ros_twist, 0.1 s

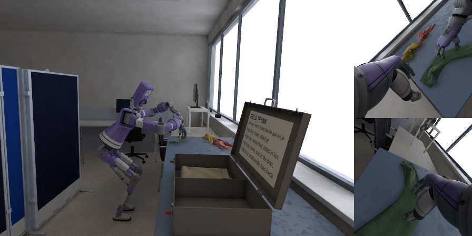R 590 36 32, 0 0 -100, 41 91 0, 61, tips 15 9 124, 21 85 125, 4 85 125, -12 85 122. L 540 270 173, 0 0 -100, -94 34 0, 49, tips 15 -15 125, 21 -79 126, 4 -79 125, -13 -80 122. Base. Camera 487 -2355 543, 2 99 -12, 100 -2 3

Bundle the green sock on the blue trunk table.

right_twist: {linear: {x: 0.000, y: 0.000, z: 0.000}, angular: {x: 0.00, y: 0.00, z: 0.00}}
right_gripper: {position: 0.061}
right_thumb: {thumb_x: 0.000, thumb_y: 0.000, thumb_z: 0.000}
right_index: {index_x: 0.000, index_y: 0.000, index_z: 0.000}
right_middle: {middle_x: 0.000, middle_y: 0.000, middle_z: 0.000}
right_ring: {ring_x: 0.000, ring_y: 0.000, ring_z: 0.000}
left_twist: {linear: {x: 0.000, y: 0.000, z: 0.000}, angular: {x: 0.00, y: 0.00, z: 0.00}}
left_gripper: {position: 0.049}
left_thumb: {thumb_x: 0.000, thumb_y: 0.000, thumb_z: 0.000}
left_index: {index_x: 0.000, index_y: 0.000, index_z: 0.000}
left_middle: {middle_x: 0.000, middle_y: 0.000, middle_z: 0.000}
left_ring: {ring_x: 0.000, ring_y: 0.000, ring_z: 0.000}
cmd_vel: {linear: {x: 0.000, y: 0.000}, angular: {z: 0.00}}
